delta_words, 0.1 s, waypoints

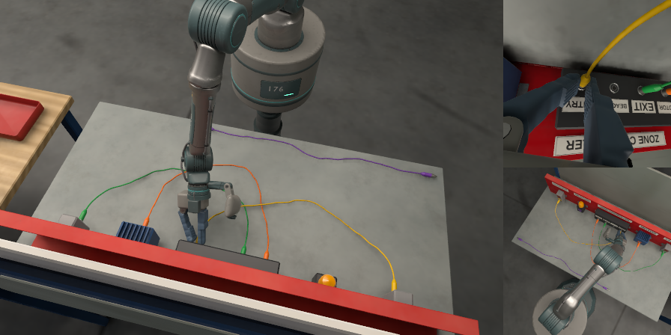R -133 991 320, 0 65 -76, 97 -19 -16, 13. Base. Camera 1917, 2 86 50, 100 -2 0

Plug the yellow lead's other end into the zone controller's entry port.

R left 2 up 2 near 10 tipaway 0 close 12 B500500500
